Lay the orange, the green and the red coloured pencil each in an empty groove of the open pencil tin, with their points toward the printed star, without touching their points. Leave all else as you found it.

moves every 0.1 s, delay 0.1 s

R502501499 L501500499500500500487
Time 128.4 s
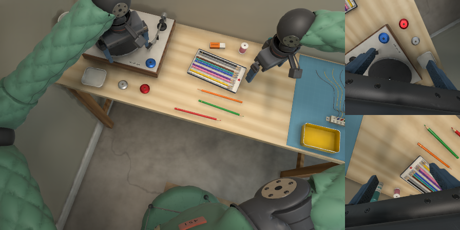C572 R576675344500600500412500452110e679578282 L467662354500600500412500452110e378659284

R504499498 L509500499500499500500e501492502
R511496495 L523500497500497500475e503475506
R517493491 L538501492500493500500e504460508
R519491489 L547503487500489500487e507451509
R520489488 L551504482500486500500e511444509
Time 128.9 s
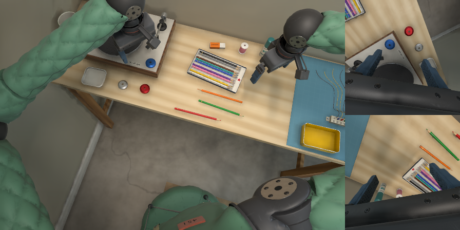C572 R580673341500600500412500452110e679576276 L478663352500600500416500446075e378650286

R522489488 L551507479500484500488e516458511
R523489487 L547510476500483500500e520483513
R524487487 L546513473500482499487e521500514
R525487486 L544517471500482499500
R525486486 L540517471500482500488
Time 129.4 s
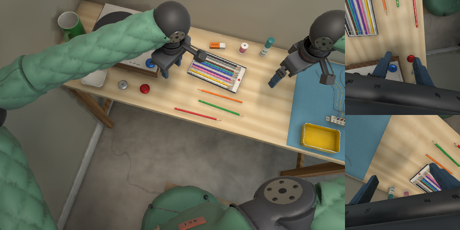C572 R591666335500600500412500452110e681570257 L503668340500600500436500423047e388632293

R525487486 L538522469500482500500
R525487486 L535527469500482500487
R524487486e504505472 L531533471500483500500
R524487486e510517474 L529539472500484499500
R523489488e515526480 L523543477500488500500
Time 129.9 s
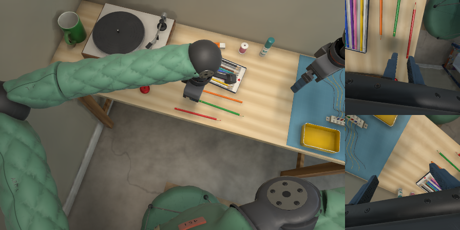C572 R603658327500600500412500452110e682569235 L521682324500600500464500407022e399637300

R521490489e516529485 L517546482500494500500
R518492490e511522489 L510541489500498500500
R515493491e508517492 L505533494
R510495494e507513498 L502521497
R505498497e504507505 L501510499
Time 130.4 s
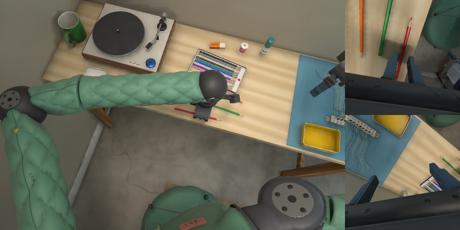C572 R613653322500600500412500452110e689582222 L527702317500600500473500404022e404649302

hold
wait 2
L501500499
R501502499
R502502499 L502500499
R502502499
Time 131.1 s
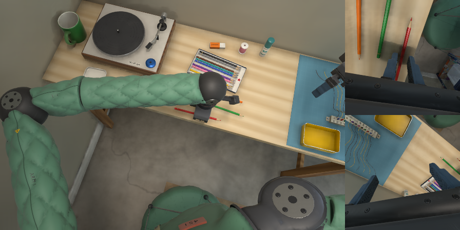C572 R613653322500600500412500452110e689585221 L527703317500600500472500404022e404650302

L501501499
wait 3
L500502499500499500500
L500503500
L499504500
L499505500500499500500
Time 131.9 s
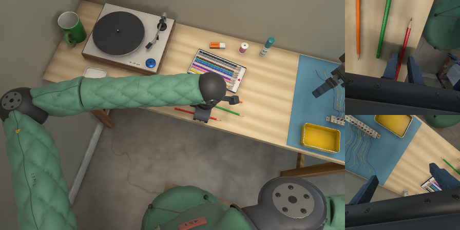C572 R613653322500600500412500452110e689585221 L527703317500600500473500404022e404651302

L500505499
L501506499
L501506499
L501506500
L500506500
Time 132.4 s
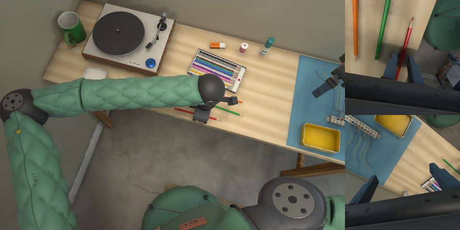C572 R613653322500600500412500452110e689585221 L527706317500600500474500403022e403652301

L500507499
L501507499
L501506499
L501501499
hold
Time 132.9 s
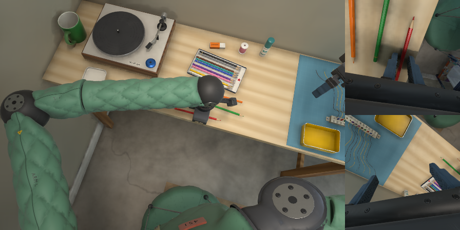C572 R613653322500600500412500452110e689584221 L527708317500600500474500403022e403654301

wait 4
L501500500
L501499500500500500478
hold
hold
hold
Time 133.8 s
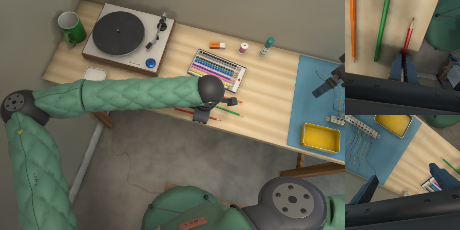C572 R613653322500600500412500452110e689585221 L527708317500600500474500403007e403654301

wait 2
L502491504
L505481511500501500500
L511477525500504500500
L516480538500506500500
L519486546500507500500
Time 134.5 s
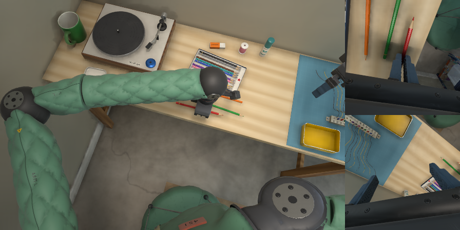C572 R613653322500600500412500452110e689585221 L529701323500600500472500404006e406650303

L521492549501508500500
L521498550501508500500
L519502547501507500500
L515507537501505500500e522499507
L510510524501503500500
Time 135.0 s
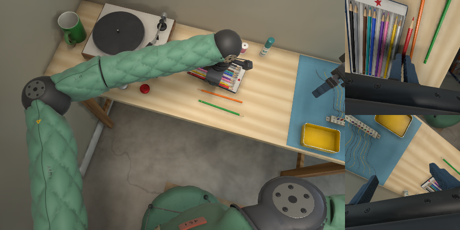C572 R613653322500600500412500452110e689585221 L539697348500600499459499409006e421647308

L505508512
hold
hold
hold
hold
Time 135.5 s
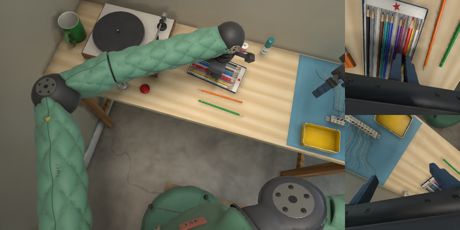C572 R614653322500600500412500452110e689585221 L542700355500600500457500410006e425647310

hold
L500501499
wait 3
L499506500
L499511500
L499512500
L500510499
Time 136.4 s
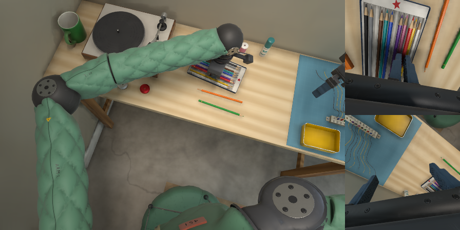C572 R614653322500600500412500452110e689585221 L541703355500600500457500410006e425649310

L500508499
L500505499500500500510
L500502499500500500505
hold
hold
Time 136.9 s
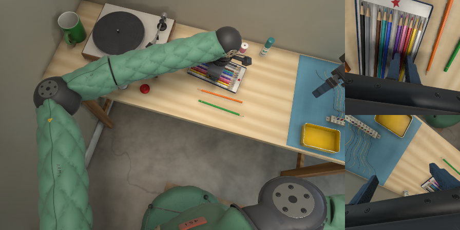C572 R614653322500600500412500452110e689585221 L541706355500600500457500410011e425651309

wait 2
L501492495
L503484489501499500510
L506481477
L508485464500498500500
L510490456499497500500e496497499
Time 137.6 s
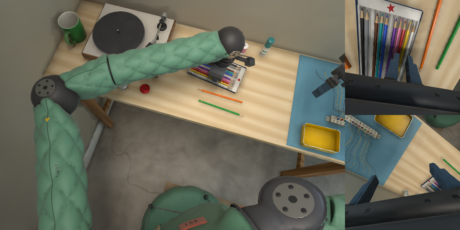C572 R614653322500600500412500452110e689585221 L542700350500600501458501409021e424648309

L511497453499497500500e500498500
L511505454500497500500
L510511457500497500500
L507514469
L505515483499499500500
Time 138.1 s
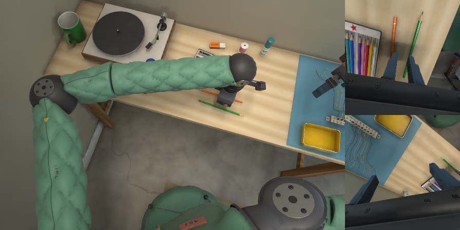C572 R614653322500600500412500452110e689585221 L547700327500600501463501407021e424648309

L502511492
L501505497
L500501499
hold
L500501499
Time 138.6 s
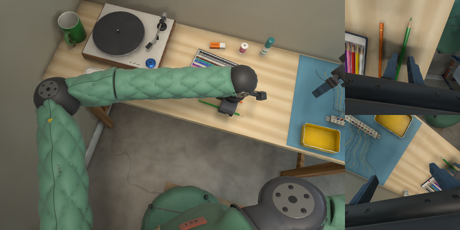C572 R614653322500600500412500452110e689585221 L548704323500600500464500407021e425651309

L500506500
L500510501500499500500
L500510500
L500508499
hold
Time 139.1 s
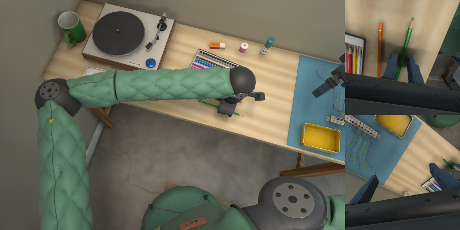C572 R614653322500600500412500452110e689585221 L548707323500600500464500407021e424653309

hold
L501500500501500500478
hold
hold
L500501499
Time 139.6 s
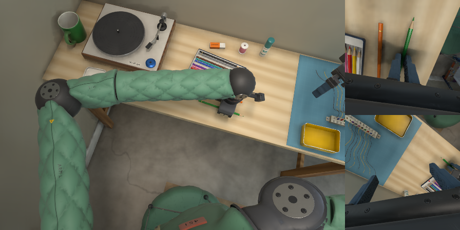C572 R614653322500600500412500452110e689585221 L548708323500600500464500407007e425653309

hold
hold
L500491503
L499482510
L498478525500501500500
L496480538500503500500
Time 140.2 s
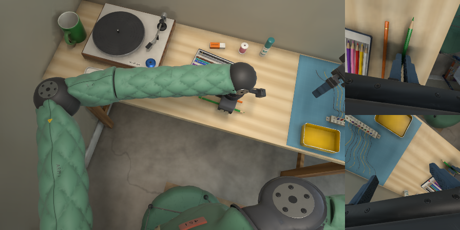C572 R614653322500600500412500452110e689585221 L548703326500600500464500407007e424651309

L495485546500503500500e502489501
L495491551500503500500e505489502
L495498551501503500500e507496502
L495503547501503500500e508503502
L496506536501502500500e508503502
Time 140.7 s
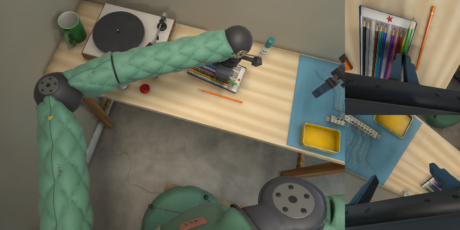C572 R614653322500600500412500452110e689585221 L546697352500600499459500409006e427646310

L497510524501502500500
L499507511
L499503504
hold
hold
L500506499
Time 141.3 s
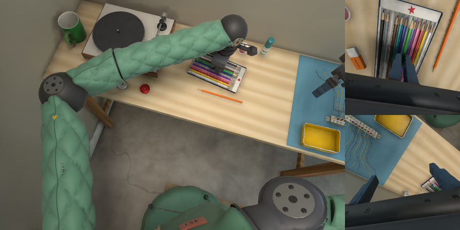C572 R614653322500600500412500452110e689584221 L544700361500600500457500410006e430647311

L500511499
L500512499
L500510499
L500507499
L500505499500500500510
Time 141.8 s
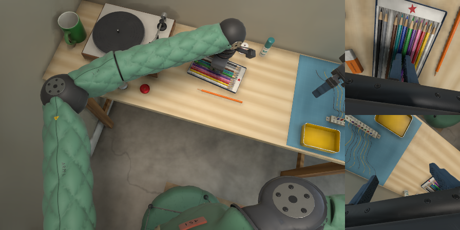C572 R614653322500600500412500452110e689584221 L544704361500600500457500410006e430650311

L500502499500500500505
L500501499
hold
hold
hold
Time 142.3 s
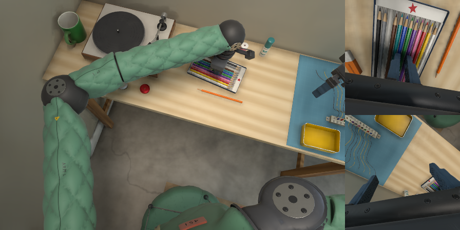C572 R614653322500600500412500452110e689584221 L544706361500600500457500410011e430651311

L501491494
L503482487500499500510
L506479473500496501500e497489500
L508484459500494501500e494491499
L510495451500493500500e495499499
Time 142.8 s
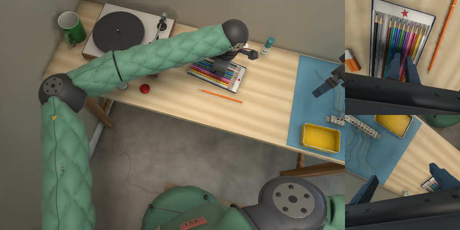C572 R614653322500600500412500452110e689584221 L545700355500600500459500409015e429648311

L510506452500493500500e494508498
L507514465e498510499
L505518478499498500500
L502515490
hold
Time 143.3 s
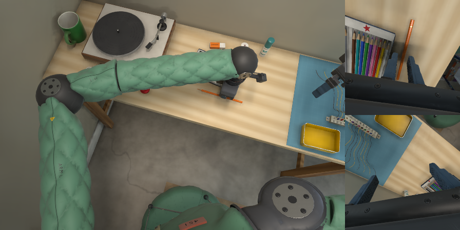C572 R613653322500600500412500452110e689585221 L549703336500600500468500405021e427650310

hold
hold
L500506499500499500500
L500511500
L499511500500499500500
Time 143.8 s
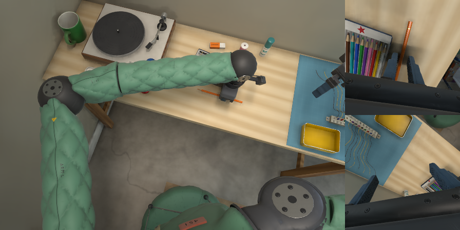C572 R614653322500600500412500452110e689585221 L549705335500600500469500405021e427651310

L500507500
hold
hold
L500500499501500500478
hold
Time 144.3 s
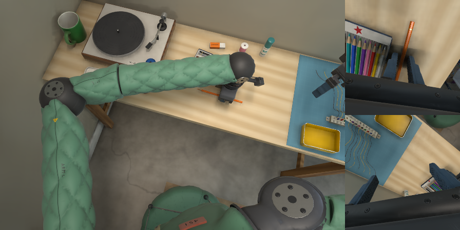C572 R614653322500600500412500452110e689585221 L549708335500600500469500405021e427653310

L500501499
hold
hold
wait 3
L500492502
L499485505500502500500
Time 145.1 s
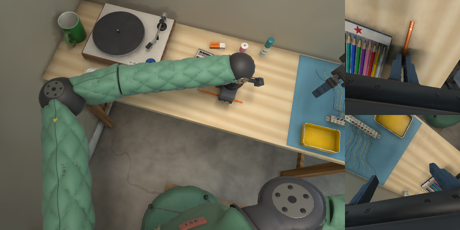C572 R614653322500600500412500452110e689585221 L549708335500600500469500405006e427653310

L499485507500509500500
L499491507500516500500
L499493508500525500500
L498493511500532500500e499492500
L497493513500539500500e499492500
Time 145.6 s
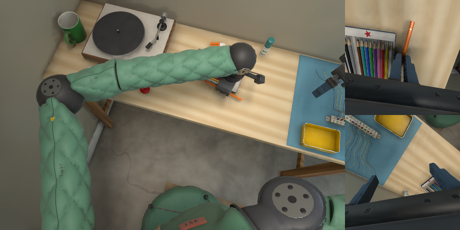C572 R614653322500600500412500452110e689585221 L548701340500600500444500417006e427649310

L497494514500544500500e499492500
L497496515500545500500
L498495516500545500500
L498496515501545500500
L498497515501546500500
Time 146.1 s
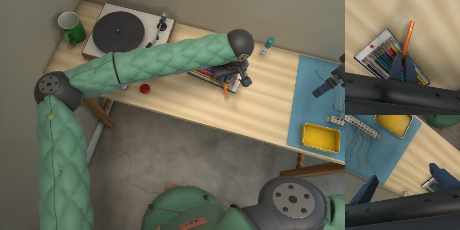C572 R614653322500600500412500452110e689584221 L547698348500600500401500484006e428646310

L497498515500546500500e500497500
L497499516500547500500e503497501
L497499515501546500500e503498501
L497499515501546500500e503499501
L497499515500546500500e503498501
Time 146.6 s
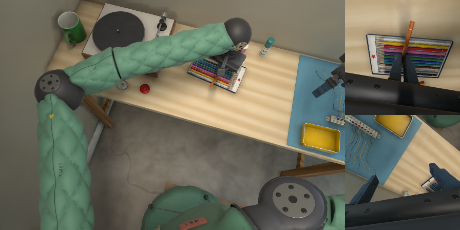C572 R614653322500600500412500452110e689584221 L546697357500600500422500563006e429644311

L497501515500546500500e504501501
Re501497509 L497501515501546500500e503501501
L497501516501546500500e504500501
L497504514500543500500e504503501
L498501513500540500500e504501501
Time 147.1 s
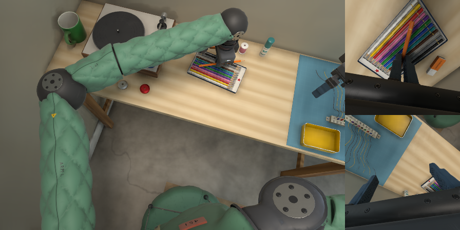C572 R614653322500600500412500452110e689584221 L544697365500600500495500600006e431643311

L498503510501533500500e503501501
L499503508501525500500
L499504508501516500500
L499507507500508500500
L499506504500503500500
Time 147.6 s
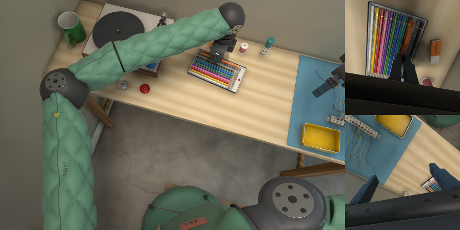C572 R614653322500600500412500452110e689585221 L543699371500600500541500591006e432643312

hold
hold
hold
L500505499500501500500
L499510499
L499512499
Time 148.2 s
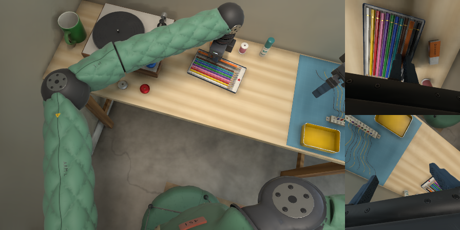C572 R614653322500600500412500452110e689585221 L543701372500600500543500590006e433645312

L500510499
L500507499
L500504499500500500510
L500502499500500500505
hold
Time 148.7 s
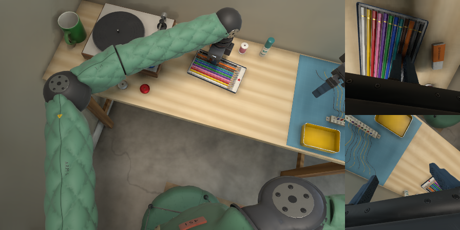C572 R614653322500600500412500452110e689585221 L542705372500600500543500590006e433647312

hold
hold
hold
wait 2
L500490499
L500478499500500500540
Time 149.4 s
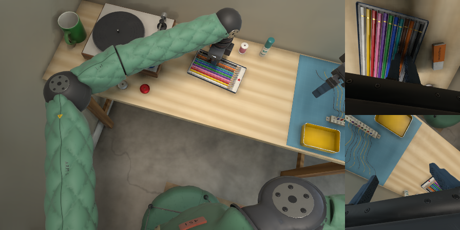C572 R614653322500600500412500452110e689585221 L543705372500600500543500590011e433647312

L500465499500500500540e501480501
L499458499500500500540
L495453501500500500540
L490457503500500500533
L485469505
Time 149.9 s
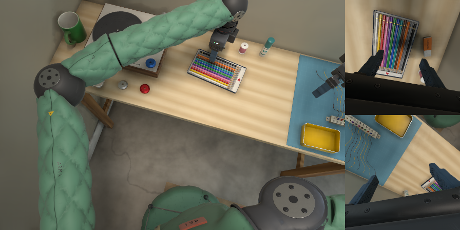C572 R614653322500600500412500452110e689584221 L541685372500600500543500590087e432637312

L482482505
L487494503
hold
hold
hold
